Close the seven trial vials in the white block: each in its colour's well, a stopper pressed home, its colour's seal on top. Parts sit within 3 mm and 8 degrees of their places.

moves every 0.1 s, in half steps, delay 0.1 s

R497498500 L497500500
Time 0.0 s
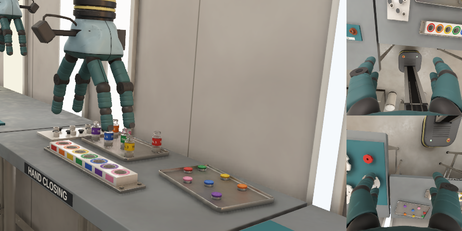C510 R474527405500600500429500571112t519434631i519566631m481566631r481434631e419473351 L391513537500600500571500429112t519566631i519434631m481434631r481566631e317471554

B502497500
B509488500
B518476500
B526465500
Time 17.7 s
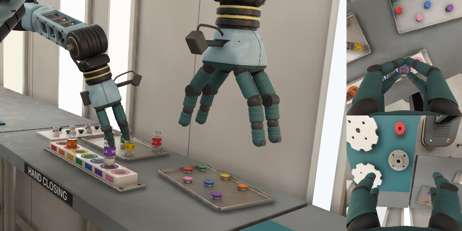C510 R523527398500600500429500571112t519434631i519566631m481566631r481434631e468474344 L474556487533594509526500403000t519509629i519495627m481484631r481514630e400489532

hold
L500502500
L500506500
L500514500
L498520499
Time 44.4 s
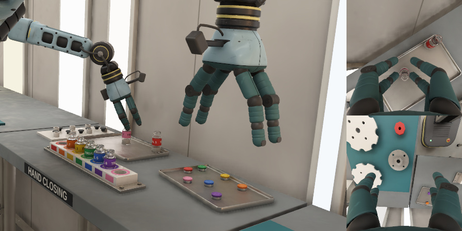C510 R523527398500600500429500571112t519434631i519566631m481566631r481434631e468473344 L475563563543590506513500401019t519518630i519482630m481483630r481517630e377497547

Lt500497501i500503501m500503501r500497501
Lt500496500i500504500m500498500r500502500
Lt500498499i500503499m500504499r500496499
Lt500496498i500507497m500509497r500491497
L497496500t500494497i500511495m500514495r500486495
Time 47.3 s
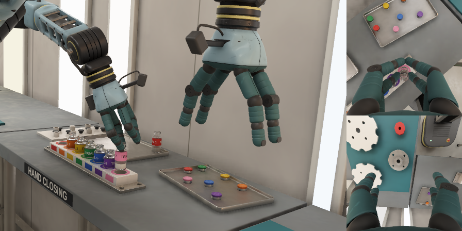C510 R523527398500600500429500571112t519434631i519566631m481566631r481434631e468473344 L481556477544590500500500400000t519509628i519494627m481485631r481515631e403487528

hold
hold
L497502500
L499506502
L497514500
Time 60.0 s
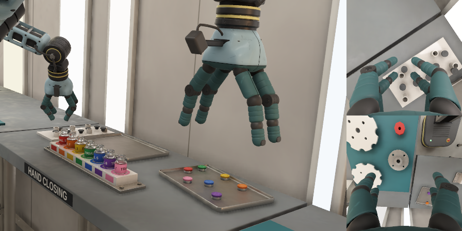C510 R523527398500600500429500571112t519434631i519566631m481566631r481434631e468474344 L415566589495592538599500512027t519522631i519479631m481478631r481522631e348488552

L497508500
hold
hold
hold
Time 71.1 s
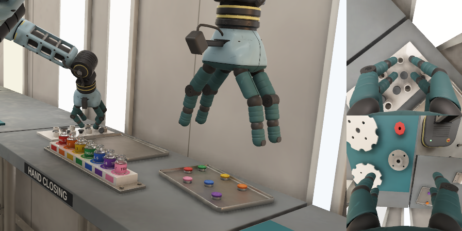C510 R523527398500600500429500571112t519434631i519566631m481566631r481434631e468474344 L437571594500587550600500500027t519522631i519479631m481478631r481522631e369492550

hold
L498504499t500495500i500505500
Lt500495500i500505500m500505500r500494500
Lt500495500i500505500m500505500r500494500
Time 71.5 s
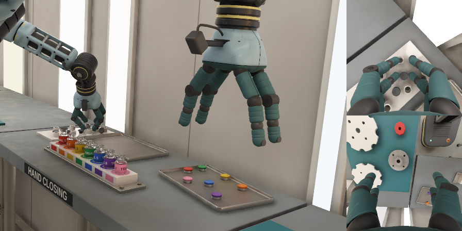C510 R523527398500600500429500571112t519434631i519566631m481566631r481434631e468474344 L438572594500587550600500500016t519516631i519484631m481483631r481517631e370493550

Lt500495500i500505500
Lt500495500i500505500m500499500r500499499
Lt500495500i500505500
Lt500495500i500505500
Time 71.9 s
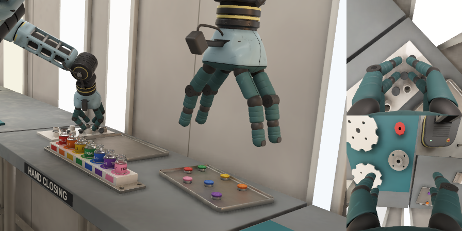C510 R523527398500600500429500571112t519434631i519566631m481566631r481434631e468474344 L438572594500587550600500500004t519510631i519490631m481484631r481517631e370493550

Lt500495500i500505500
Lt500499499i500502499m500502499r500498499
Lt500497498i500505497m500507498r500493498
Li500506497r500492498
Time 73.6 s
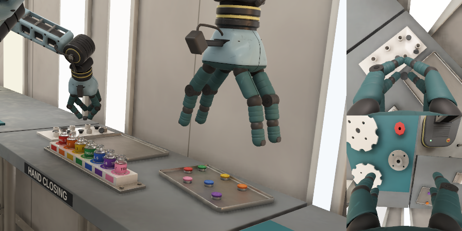C510 R523527398500600500429500571112t519434631i519566631m481566631r481434631e468474344 L439558568501586550600499499000t519506630i519493631m481485631r481515631e367483550

L502480352
L502484352
L502490352
L502496360
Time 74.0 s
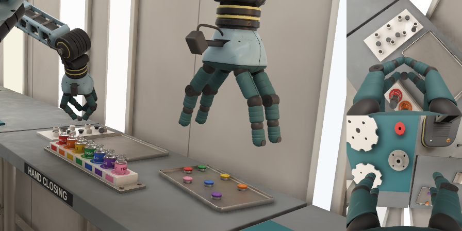C510 R523527398500600500429500571112t519434631i519566631m481566631r481434631e468474344 L440554545501586550600499499000t519506630i519493631m481485631r481515631e375481547

L501504374
L500512406
L497516443
L497514473
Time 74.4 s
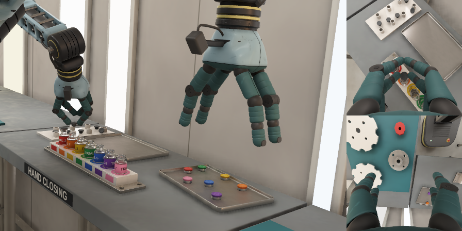C510 R523527398500600500429500571112t519434631i519566631m481566631r481434631e468474344 L440555526500586550600500500000t519506630i519493631m481485631r481515631e384482543

hold
L497504498
hold
hold
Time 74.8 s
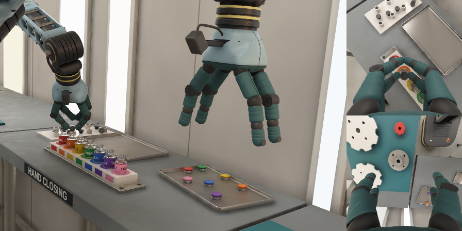C510 R523527398500600500429500571112t519434631i519566631m481566631r481434631e468474344 L440556524500587550600500500000t519506630i519493631m481485631r481515631e385482542

hold
L496502502
L498504503
L498510503
L499512502
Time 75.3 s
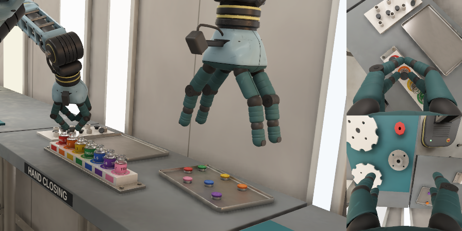C510 R523527398500600500429500571112t519434631i519566631m481566631r481434631e468474344 L440557524500587550600500500000t519506630i519493631m481485631r481515631e385483542

L497514500t500501500i500500499m500503499r500497499
L497512500t500507500i500494500m500500499r500500499
Lt500510501i500490501m500498500r500502500
Lt500509501m500498500
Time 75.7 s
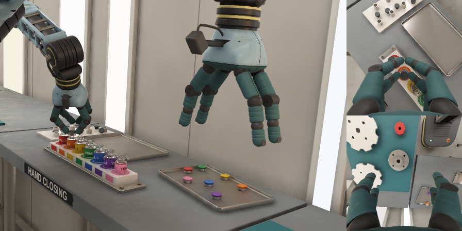C510 R523527398500600500429500571112t519434631i519566631m481566631r481434631e468474344 L440559524500587550600500500007t519512630i519489631m481484631r481517631e385484542

hold
Li500497500
Lt500501500
hold
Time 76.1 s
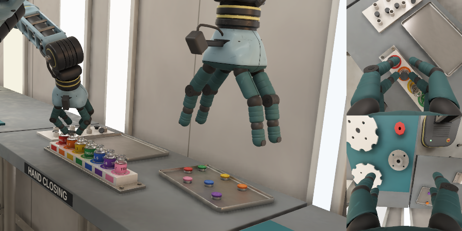C510 R523527398500600500429500571112t519434631i519566631m481566631r481434631e468474344 L440559524500587550600500500018t519517631i519483631m481483631r481517631e385484542

L498490503
L498474509500498500500e496480499
L502462531498496499500t500504500i500496500m500496500r500504500
L506460569496492499500
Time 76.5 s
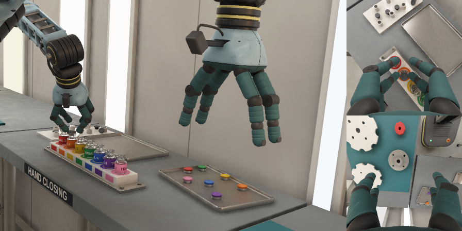C510 R523527398500600500429500571112t519434631i519566631m481566631r481434631e468473344 L441557526500587550600500500020t519518631i519482631m481482631r481518631e384482543

L512470608494488501500i500496500r500504500
L515484634493486500500
L516496646493484500500
L516506649494484498500
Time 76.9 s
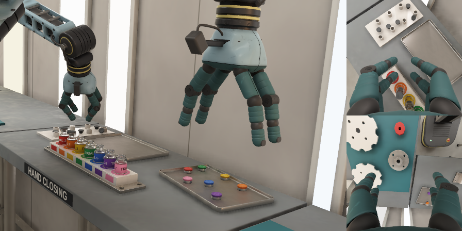C510 R523527398500600500429500571112t519434631i519566631m481566631r481434631e468473344 L443553544496589546600500508026t519521631i519478631m481479631r481522631e377481546

L515512651494484498500
L515518651494484498500
L516526649494484498500
L516534649495486496500
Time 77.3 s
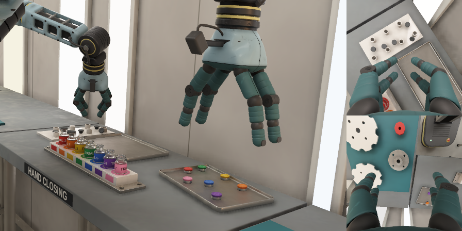C510 R523527398500600500429500571112t519434631i519566631m481566631r481434631e468473344 L446556568492591541599501517027t519521631i519478631m481479631r481522631e377485547

L515540641497486498500
L513548624497488498500
L508550593497490498500
L504546558500492497500
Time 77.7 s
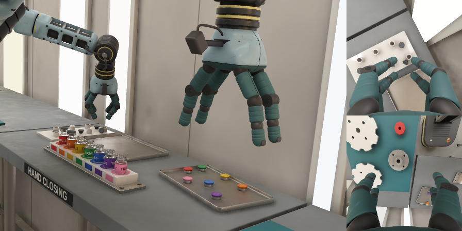C510 R523527398500600500429500571112t519434631i519566631m481566631r481434631e468473344 L449563588490592538597501524027t519521631i519478631m481479631r481522631e384493544

L501536528
hold
hold
hold
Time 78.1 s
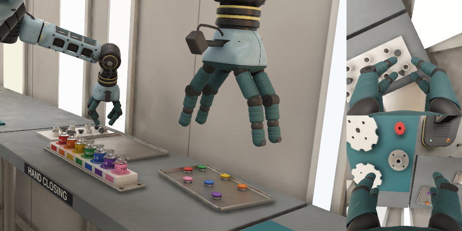C510 R523527398500600500429500571112t519434631i519566631m481566631r481434631e468473344 L449567592490592538597500526027t519521631i519478631m481479631r481522631e387497542

hold
L496500499
hold
hold
L497490500500504500500
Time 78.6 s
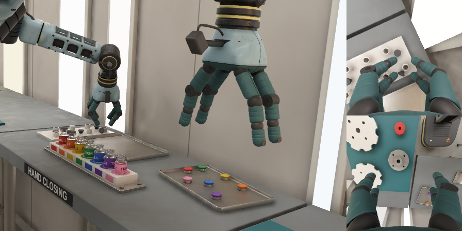C510 R523527398500600500429500571112t519434631i519566631m481566631r481434631e468473344 L449568592490592538597500526027t519521631i519478631m481479631r481522631e386497542

L498482499502508501500
L498480499504520501500
L498484496507532500500
L496490495510542500500
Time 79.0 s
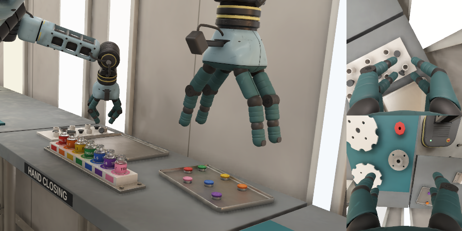C510 R523527398500600500429500571112t519434631i519566631m481566631r481434631e468473344 L450565592493591540598500517027t519521631i519478631m481479631r481522631e384495544

L495494496510548500500
L494494495513550500500
L495496494513548500500
L495496494514544498500
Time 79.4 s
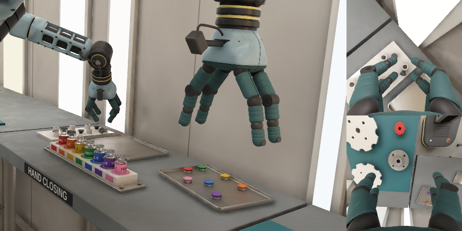C510 R523527398500600500429500571112t519434631i519566631m481566631r481434631e468473344 L450564592504588547600500491027t519521631i519478631m481479631r481522631e376492547

L495498494512540497500
L495504496510530497500
L495508496
L497508498503510500500
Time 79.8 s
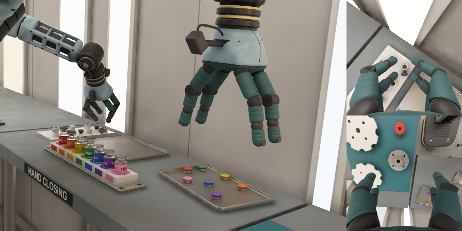C510 R523527398500600500429500571112t519434631i519566631m481566631r481434631e468473344 L449564591514585551596500473027t519521631i519478631m481479631r481522631e371491549

hold
hold
hold
hold
L498512499e510502497
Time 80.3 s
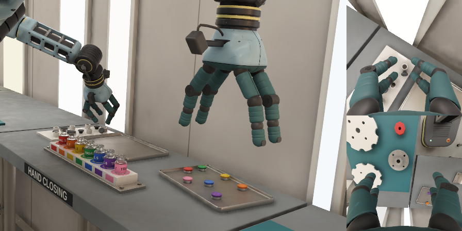C510 R523527398500600500429500571112t519434631i519566631m481566631r481434631e468473344 L449565591515585551596500471027t519521631i519478631m481479631r481522631e370491550

L500526500e511506496
L500536500
L498536499
L498528499
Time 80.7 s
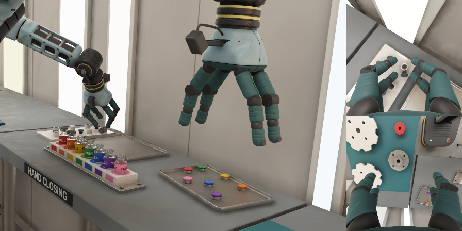C510 R523527398500600500429500571112t519434631i519566631m481566631r481434631e468473344 L450570591515585551596500471027t519521631i519478631m481479631r481522631e372493549

L496518499t500495500i500505500m500505500r500495500
L496510499
L497506500t500495500i500505500m500505500r500495500
Lt500495500i500505500m500505500r500495500
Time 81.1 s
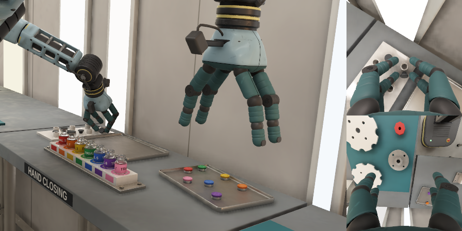C510 R523527398500600500429500571112t519434631i519566631m481566631r481434631e468473344 L450572591515585551596500471018t519517631i519482631m481483631r481518631e373494549

Lt500495500i500505500m500505500r500495500
Lt500495500i500505500m500505500r500499500
L497502500t500495500i500505500m500500499r500500499
Lt500495500i500505500
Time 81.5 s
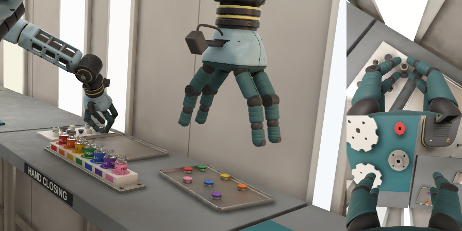C510 R523527398500600500429500571112t519434631i519566631m481566631r481434631e468473344 L450572591515585551596500471006t519511631i519488631m481484632r481517632e373494549

Lt500495500i500505500
Lt500495500i500505500
Lt500499499i500501499
Lt500497498i500505497m500505499r500494498
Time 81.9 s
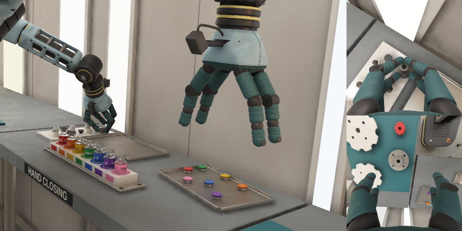C510 R523527398500600500429500571112t519434631i519566631m481566631r481434631e468473344 L450572591515585551596500471000t519506631i519492632m481484630r481517631e373494549

Lt500497498i500506497m500506499r500493498
hold
Lt500498499i500504499m500504499r500495499
Lr500496499
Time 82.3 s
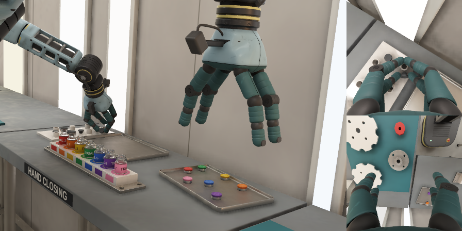C510 R523527398500600500429500571112t519434631i519566631m481566631r481434631e468473344 L450572591515585551596500471000t519506630i519493630m481485631r481516631e373494549

hold
L497496500
L497488500
L498474493494502501500
L498454476485504504500
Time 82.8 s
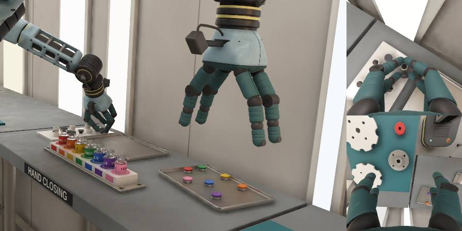C510 R523527398500600500429500571112t519434631i519566631m481566631r481434631e468473344 L450572591515585551596500471000t519506630i519493631m481485631r481516631e372493549

L499444452474506508500
L500442423464510511500
L501450398456510515500
L501460384452512517500
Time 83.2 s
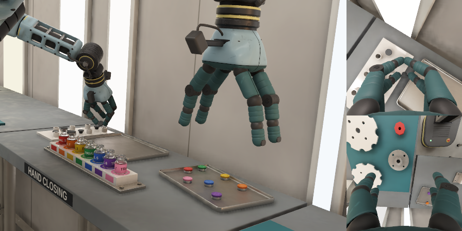C510 R523527398500600500429500571112t519434631i519566631m481566631r481434631e468473344 L450564583513592538595500468000t519506630i519493631m481485631r481516631e371489549

L500468376451512519500
L501476371451512519500
L501480368451512519500
L499486367452512521500
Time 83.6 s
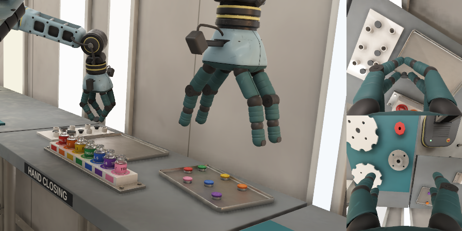C510 R523527398500600500429500571112t519434631i519566631m481566631r481434631e468473344 L450559563505599513592500462000t519506630i519493631m481485631r481516631e373488549

L499490367452512521500
L500494366452512521500
L500498366453510523500
L500502363452510524500
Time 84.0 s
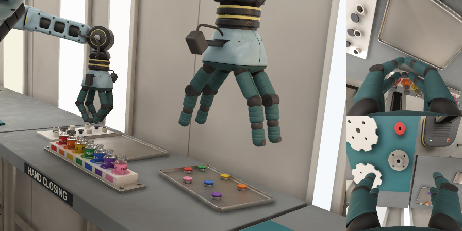C510 R523527398500600500429500571112t519434631i519566631m481566631r481434631e468473344 L450558541494599488590500456000t519506630i519493631m481485631r481516631e379490546

L499508370455510524500
L499512387460510520500
L499516414471508516500
L497518448481504508500
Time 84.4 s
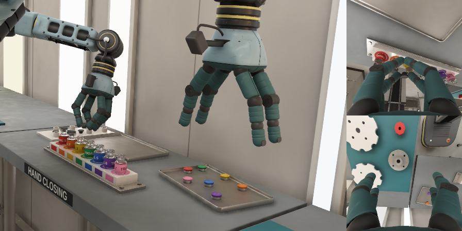C510 R523527398500600500429500571112t519434631i519566631m481566631r481434631e468473344 L450559521481592467587500451000t519506630i519493631m481485631r481516631e386495543

L496516475
L496510492496500502500
L497504498t500498499i500503498
hold
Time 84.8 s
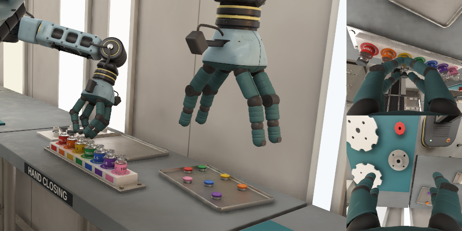C510 R523527398500600500429500571112t519434631i519566631m481566631r481434631e468473344 L450561517478590462587500450000t519506630i519493631m481485631r481516631e387497542

hold
hold
Li500503499
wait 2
L497502500
L500504500
L500510500e502498497
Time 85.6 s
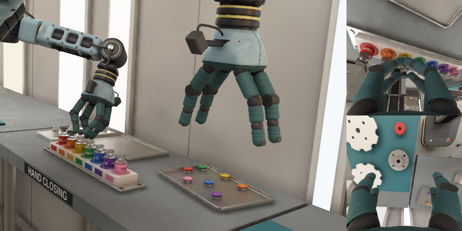C510 R523527398500600500429500571112t519434631i519566631m481566631r481434631e468473344 L450561516477590462587500450000t519506630i519493630m481485631r481516631e387497542

Re502500501 L498514499i500504499
L497514500t500501500i500500499m500502499r500497499
L497510500t500507501i500494500m500499500r500499500
L497508500t500511501i500490501m500498501r500501501
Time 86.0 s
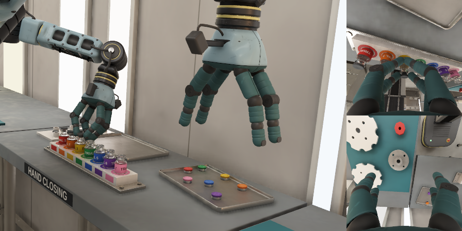C510 R523527398500600500429500571112t519434631i519566631m481566631r481434631e468473344 L450563516477589461587500450000t519507630i519492630m481485631r481516631e388497541

L497504500i500491501
Lt500506500m500498500r500501500
Lm500499500
hold
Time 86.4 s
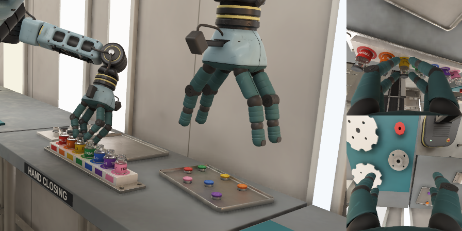C510 R523527398500600500429500571112t519434631i519566631m481566631r481434631e468473344 L450564516477589461587500450018t519517631i519483631m481482631r481517631e388497541

hold
L496482502501500498500
L494468511505502496500t500504500i500496500m500496500r500504500
L489456542514506491500
L481458573524510485500
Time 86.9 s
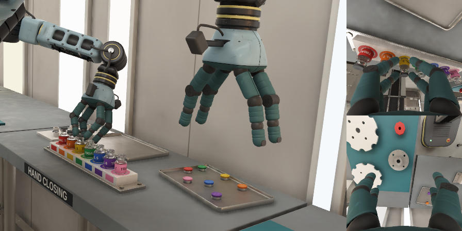C510 R523527398500600500429500571112t519434631i519566631m481566631r481434631e468473344 L450562517478590463586500450022t519520631i519481631m481481631r481519631e387495542

L474466603532512481500
L470478617534512478500
L470488625536512475500
L467494628536514475500
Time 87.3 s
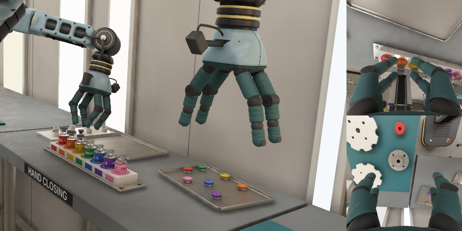C510 R523527398500600500429500571112t519434631i519566631m481566631r481434631e468473344 L447557533487597479583500444026t519522631i519479631m481478631r481521631e377489547

L469498626537514473500
L467504628537514473500
L467510625537514473500
L467514625536514472500
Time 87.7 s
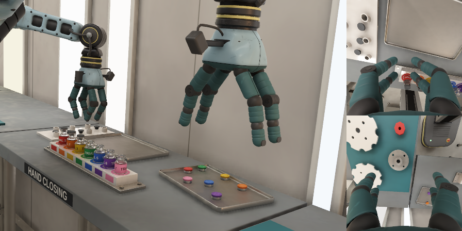C510 R523527398500600500429500571112t519434631i519566631m481566631r481434631e468473344 L443557554500600499579499438026t519522631i519479631m481478631r481521631e366488551

L465520624536514472500
L465526621534514471500
L468534611531512471500
L472540591529510474500
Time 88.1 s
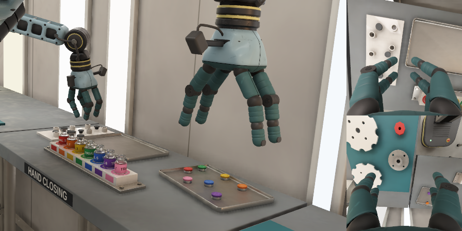C510 R523527398500600500429500571112t519434631i519566631m481566631r481434631e468473344 L438560574516597517574500432026t519522631i519479631m481478631r481521631e354490552

L479540562522508481500
L488536533514506488500
L495524514
L498512503
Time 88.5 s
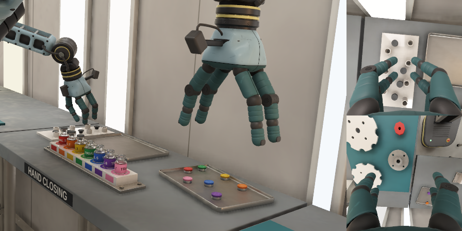C510 R523527398500600500429500571112t519434631i519566631m481566631r481434631e468473344 L436566585527593527570500429026t519522631i519479631m481478631r481521631e350493552

hold
hold
hold
L500512500
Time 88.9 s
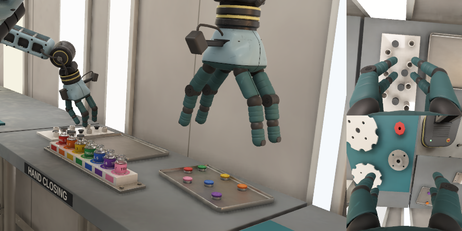C510 R523527398500600500429500571112t519434631i519566631m481566631r481434631e468473344 L436567585527592527570500429026t519522631i519479631m481478631r481521631e349494552

L500522500
L500528500
L498528499
L498522499e510502500
